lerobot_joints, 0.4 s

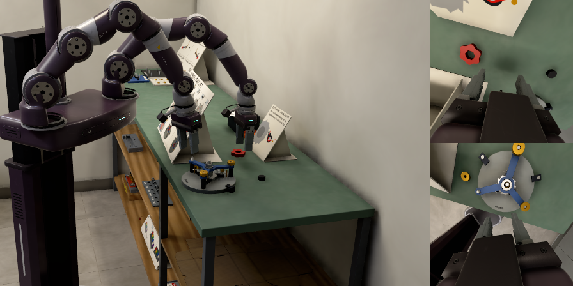R joints -45 38 10 98 9 26 -35, 369 139 140, 5 14 -99, 95 -31 0, 44. L joints 31 40 32 72 0 36 16, 447 425 78, 0 0 -100, 74 -67 0, 69. Torso joints 790. Base. Camera 1165 -1319 756, -41 85 -34, 89 45 4
{"right_j1.pos": -44.8, "right_j2.pos": 38.1, "right_j3.pos": 9.9, "right_j4.pos": 98.3, "right_j5.pos": 8.5, "right_j6.pos": 26.2, "right_j7.pos": -34.8, "right_grip.pos": 47, "left_j1.pos": 31.4, "left_j2.pos": 39.5, "left_j3.pos": 32.4, "left_j4.pos": 72.2, "left_j5.pos": 0.1, "left_j6.pos": 35.5, "left_j7.pos": 16.2, "left_grip.pos": 74, "t1.pos": 789.7, "forward.pos": 0.0, "left.pos": 0.0, "turn_left.pos": 0.0}

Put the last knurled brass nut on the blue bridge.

{"right_j1.pos": -53.4, "right_j2.pos": 52.4, "right_j3.pos": 7.7, "right_j4.pos": 78.5, "right_j5.pos": 20.6, "right_j6.pos": 36.5, "right_j7.pos": -77.5, "right_grip.pos": 47, "left_j1.pos": 40.8, "left_j2.pos": 41.8, "left_j3.pos": 32.6, "left_j4.pos": 71.1, "left_j5.pos": -0.3, "left_j6.pos": 34.0, "left_j7.pos": 49.5, "left_grip.pos": 74, "t1.pos": 789.6, "forward.pos": 0.0, "left.pos": 0.0, "turn_left.pos": 0.0}
